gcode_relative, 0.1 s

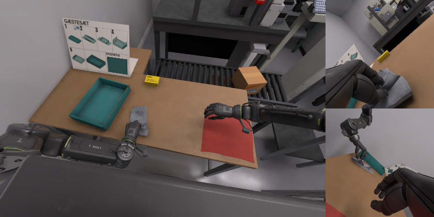R 455 -169 882, 6 46 -89, 13 88 47, 12, tips 12 27 104, 18 51 105, 3 51 105, -11 52 102, -23 54 91. L 374 170 826, 48 2 -88, -88 -4 -48, 2, tips 13 -31 104, 18 -46 106, 3 -46 105, -11 -42 104, -23 -41 92. Base. Head 8 59. Camera 120 9 1472, 51 8 -86, 14 -99 0

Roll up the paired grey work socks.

T1 G91 G1 X0.0 Y0.0 Z0.0 A0.0 B0.0 C0.0 S11.9
T2 G91 G1 X-0.1 Y0.3 Z3.6 A0.3 B3.3 C0.0 S0.0
